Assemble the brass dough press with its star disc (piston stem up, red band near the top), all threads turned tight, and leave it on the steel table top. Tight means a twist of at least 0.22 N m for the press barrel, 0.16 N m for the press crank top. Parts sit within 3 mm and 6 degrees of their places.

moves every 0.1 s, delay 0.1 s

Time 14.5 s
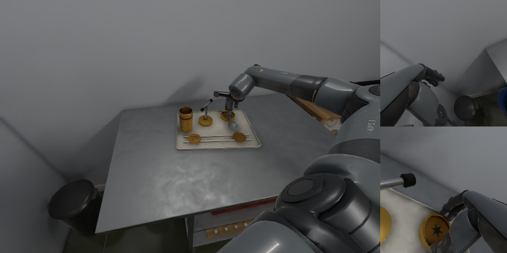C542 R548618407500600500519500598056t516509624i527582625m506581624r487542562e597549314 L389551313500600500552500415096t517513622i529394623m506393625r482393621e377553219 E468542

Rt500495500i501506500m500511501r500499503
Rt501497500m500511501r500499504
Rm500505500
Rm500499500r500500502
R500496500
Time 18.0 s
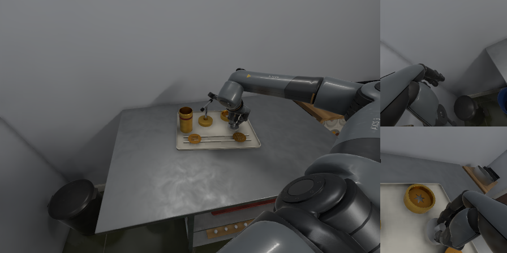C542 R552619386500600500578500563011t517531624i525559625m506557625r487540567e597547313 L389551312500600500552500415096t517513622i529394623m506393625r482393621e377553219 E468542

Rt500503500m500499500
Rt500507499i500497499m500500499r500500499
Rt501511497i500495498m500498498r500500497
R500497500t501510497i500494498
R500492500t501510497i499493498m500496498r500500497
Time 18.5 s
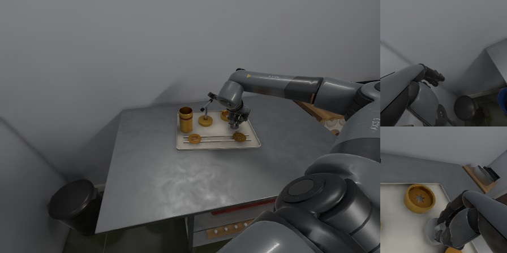C542 R552619386500600500578500563008t516532624i525559625m506554624r487541566e597547313 L389551312500600500552500415096t517513622i529394623m506393625r482393621e377553219 E468542

R500483500i499492498r500500497
R500474500m500497499r500500497
R499471506r500500497
R497473518t502510497i499492497r500500497
R495480531
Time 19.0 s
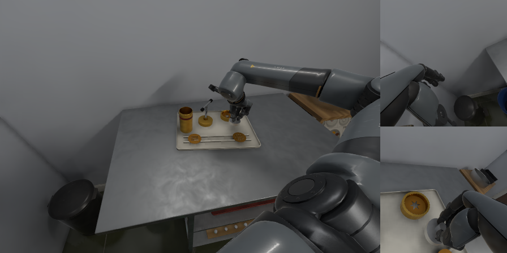C542 R552609387500600500578500563007t516533623i525559625m506553624r487541561e597543312 L389551313500600500552500415096t517513622i529394623m506393625r482393621e377553219 E468542

R494492540r500501497
R494503538
R495511529
R497514517r500501499
R499514508
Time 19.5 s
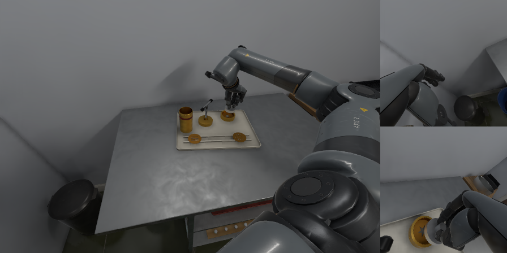C543 R549606405500600499578501563006t516533623i525559625m506553624r487542558e589553321 L389551312500600500552500415096t517513622i529394623m506393625r482393621e377553218 E468542

R500510502
hold
hold
hold
hold
hold
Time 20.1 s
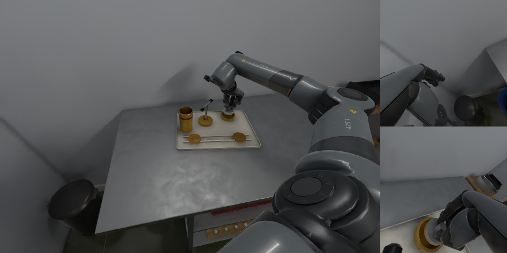C542 R548610407500600500578500563006t516533623i525559625m506553624r486542557e587556323 L389551312500600500552500415096t517513622i529394623m506393625r482393621e377553219 E468542

R501504500
R501509500
R501512500
R501512500
R500512500
R500510499
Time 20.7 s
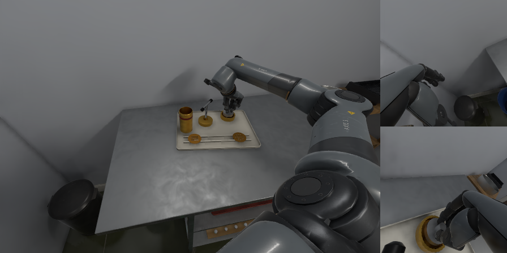C543 R549615407500600500578500563006t516533623i525559625m506553624r486542557e587557323 L389551312500600500552500415096t517513622i529394623m506393625r482393621e377553219 E468542

R500506499
hold
Rt503510497i499492497m500499499
hold
Rt502508498i499494498m500499500
R500502500499499500500t501503499i500498499m500499500
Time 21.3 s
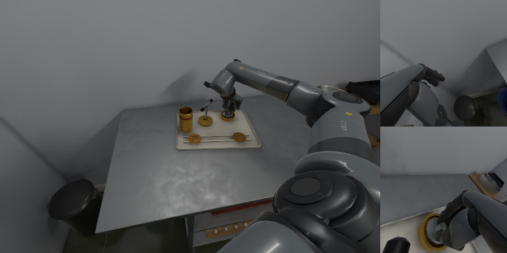C542 R549617407500600501578500563006t517533623i525558625m506553623r486542557e587558323 L389551313500600501552500415096t517513622i529394623m506393625r482393621e377553219 E468542

Rt500499500i500501500m500501500
Rt500499500i500501500
Rt500498500i500502500m500503500
Rt500498500i500502500m500503500
Rt500494500i501507500m500509501r500499501
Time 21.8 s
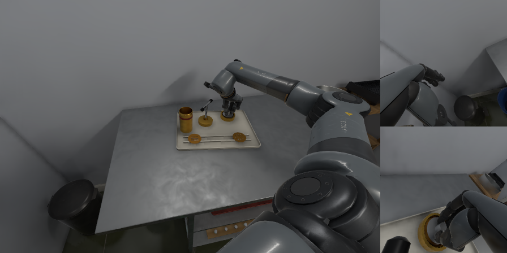C542 R549617407500600500577500563011t516530623i525560624m506554623r486542557e587558323 L389551312500600500552500415096t517513622i529394623m506393625r482393621e377553219 E468542

Rt500490500i501514500m500516501r500499505
Rt500489500i501515500r500498506
Rt501490500i501512500r500498506
Rt500498500i501507500r500499505
Rt500502500i500498500m500502500
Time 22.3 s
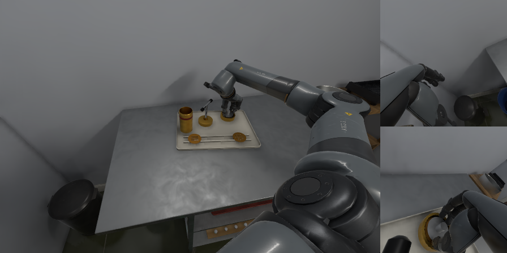C542 R549618407500600500577500564039t517518623i526576624m506570624r487540563e587558323 L389551312500600500552500415096t517513622i529394623m506393625r482393621e377553219 E468542

R500498500t500499500i500499500m500506500
R500493500t500493500i500505500m500513500r500500501
R500485500t500487500i501512500m500516500
R500473500t500483500i502516500m500517500
R499462500i501512500m500512500
